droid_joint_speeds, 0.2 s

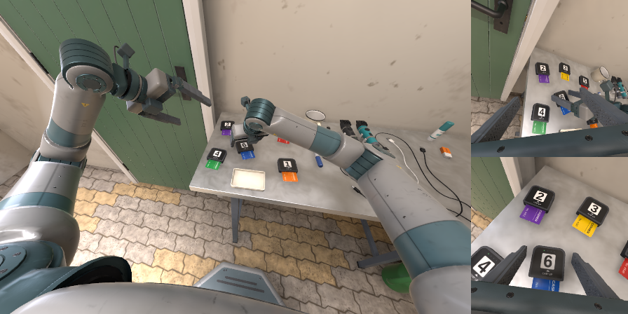R joints 70 13 -71 107 -133 94 60, 639 70 24, 47 20 -86, 39 -92 0, 96. L joints 55 50 -19 137 -106 98 82, 554 240 206, 62 -38 -69, 11 -83 55, 128. Torso joints 587. Camera 133 16 491, 66 12 -74, 18 -98 0

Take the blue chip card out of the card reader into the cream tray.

[0.00, -0.01, 0.00, -0.02, -0.01, -0.01, -0.01, 0.25, 0.00, 0.00, 0.00, 0.00, 0.00, 0.00, 0.00, 0.00, 0.000]
